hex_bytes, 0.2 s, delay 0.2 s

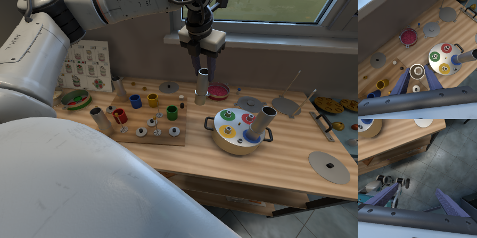R 400 253 -123, 0 100 0, 81 0 -59, 128. L 97 270 462, 24 93 28, 75 1 -66, 47. Base. Head 36 49. Camera 558, 0 75 66, 100 0 0

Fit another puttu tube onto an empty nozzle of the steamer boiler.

80080080080080080000091FA1A89F8008017EEB58800800800800800
